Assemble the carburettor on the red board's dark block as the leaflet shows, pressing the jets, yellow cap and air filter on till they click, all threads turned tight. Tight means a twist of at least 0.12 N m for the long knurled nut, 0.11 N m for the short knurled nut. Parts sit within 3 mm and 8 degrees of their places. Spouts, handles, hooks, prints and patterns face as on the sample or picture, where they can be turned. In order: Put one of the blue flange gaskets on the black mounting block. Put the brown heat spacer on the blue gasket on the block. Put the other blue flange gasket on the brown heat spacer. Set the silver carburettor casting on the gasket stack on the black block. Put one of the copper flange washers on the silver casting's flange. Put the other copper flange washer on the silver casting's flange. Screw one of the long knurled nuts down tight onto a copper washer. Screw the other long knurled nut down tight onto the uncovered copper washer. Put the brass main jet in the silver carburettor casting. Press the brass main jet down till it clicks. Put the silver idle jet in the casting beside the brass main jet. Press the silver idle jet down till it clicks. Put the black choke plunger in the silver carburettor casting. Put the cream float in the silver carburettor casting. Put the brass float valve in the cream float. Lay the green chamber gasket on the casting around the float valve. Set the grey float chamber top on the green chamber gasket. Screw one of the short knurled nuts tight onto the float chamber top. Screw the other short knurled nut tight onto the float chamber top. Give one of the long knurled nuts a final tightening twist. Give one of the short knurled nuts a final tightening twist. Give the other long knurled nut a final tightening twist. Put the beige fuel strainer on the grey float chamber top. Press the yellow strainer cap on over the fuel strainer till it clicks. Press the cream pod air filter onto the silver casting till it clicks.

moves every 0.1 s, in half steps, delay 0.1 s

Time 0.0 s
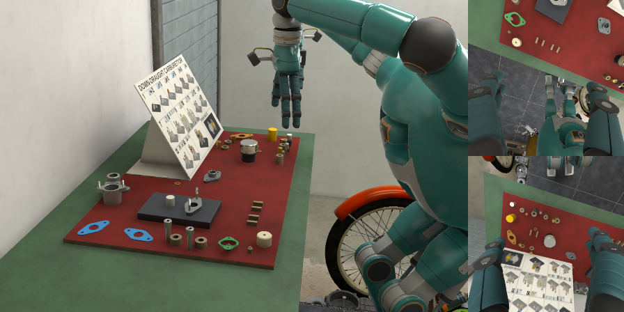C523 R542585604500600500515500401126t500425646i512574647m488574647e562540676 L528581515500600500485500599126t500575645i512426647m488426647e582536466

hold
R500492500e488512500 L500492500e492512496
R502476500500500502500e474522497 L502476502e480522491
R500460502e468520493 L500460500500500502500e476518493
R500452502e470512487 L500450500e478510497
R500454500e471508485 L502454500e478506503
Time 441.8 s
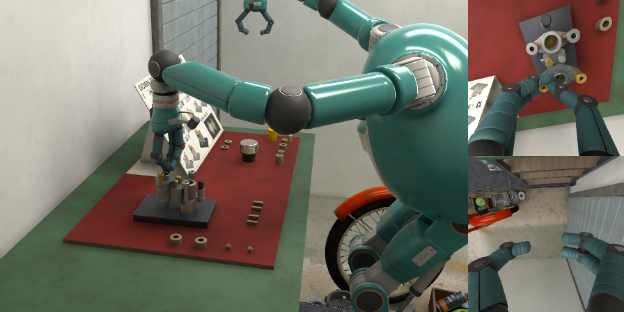C523 R520576732500600500402500518042t500470629i512529630m488529630e588546711 L463618521500600501449500414000t500509644i512501643m488488647e527572484

L506498497498544500500t500478487i500503499
L506498497500544500500
L502498500500500500500
hold
hold
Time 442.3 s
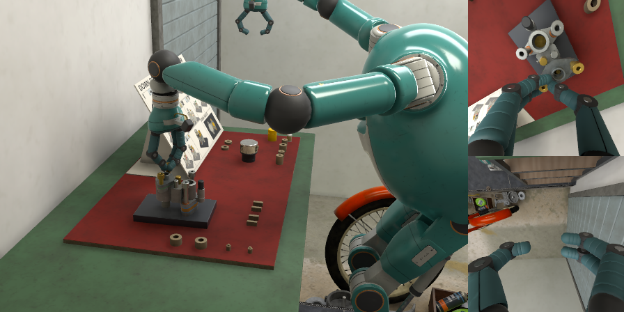C523 R520576732500600500402500518042t500470629i512529630m488529630e588546711 L463618521499600501432500427000t500509644i512501643m488488647e527571484

hold
hold
hold
L502500500500500500500i500502499m500525487
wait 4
L500500500500500500500
Li500501500
hold
hold
L500500500500500500500
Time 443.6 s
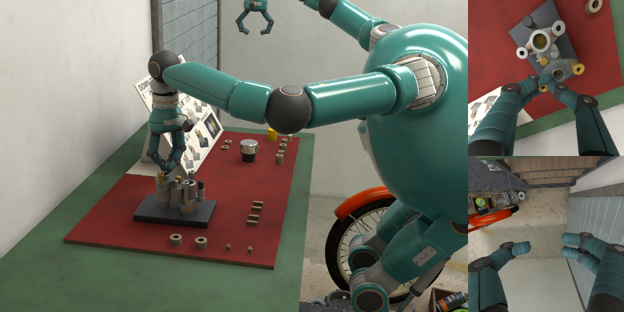C523 R521576732500600500402500518042t500470629i512529630m488529630e588546711 L462618521499600501432500427000t500509644i512500644m488488647e527571484

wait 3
L502500500498496500500t500484492i500501500m500520491
L504498500498490500500t500494498m500507498
L504496500498480498500t500501500i500499500m500499500
L504496500500464498500t500502500i500497500m500498500
L504496502500432500500t500504500i500496500m500496500
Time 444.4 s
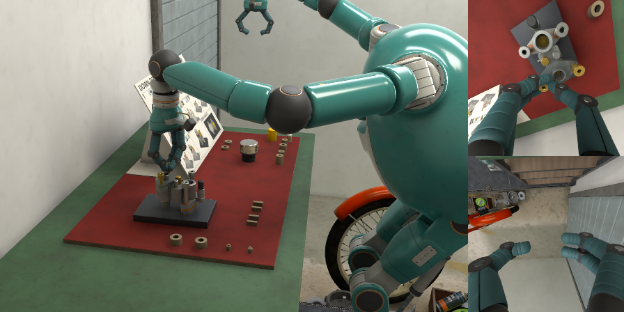C523 R521576732500600500402500518042t500470629i512529630m488529630e588546711 L463617521499600500437500422000t500509644i512501644m488488647e527571484

L504494502500404500500t500504500i500494501m500495500
L504496502500392498500t500508500i500483502m500494499
L502498504500390498500i500481502m500494499
L500504504500388498500t500504501i500486502m500498500
L500506504500396500500i500494501m500501500
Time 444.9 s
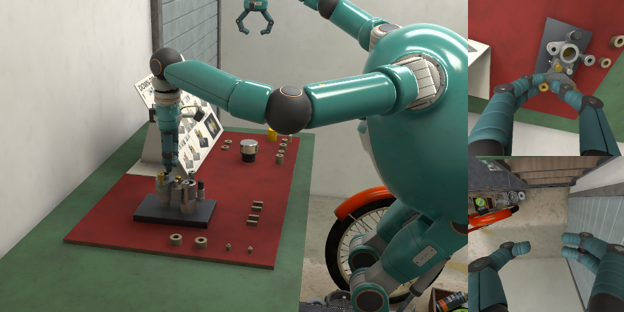C523 R521576732500600500402500518042t500470629i512529630m488529630e588546711 L464617522500600500517500401016t500518645i512487645m488481646e527572485

L500504504500436500500i500500501
L500502502500476500500
hold
hold
hold
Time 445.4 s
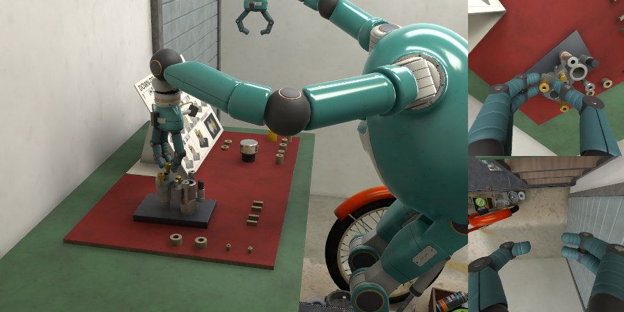C523 R521576732500600500402500518042t500470629i512529630m488529630e588546711 L464617522500600500562500422019t500519646i512482647m488482646e527573485

L500500502t500495500i500505500m500505500
L498502504
Lt500495500i500505500
Lt500495500i500505500m500505500
Lt500499500i500505500m500505500
Li500505500m500501500
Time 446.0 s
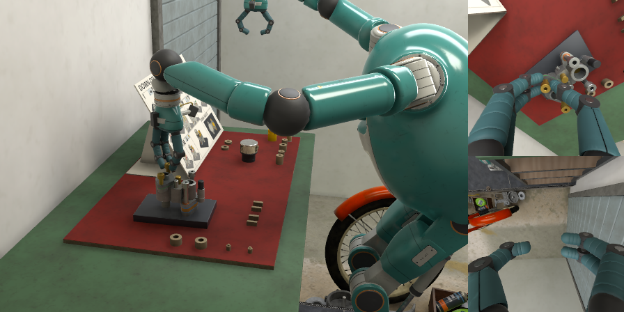C523 R521576732500600500402500518042t500470629i512529630m488529630e588546711 L464618523500600499562500422009t500514646i512488647m488487647e526573486

L500500500502502500500i500505500
L500500500500512500500i500505500m500499499
L502500498500522500500t500493497i500503498m500506498
L502500500500532500500t500483493i500510495m500514495
L500500498500540500500t500475487i500516491m500521491
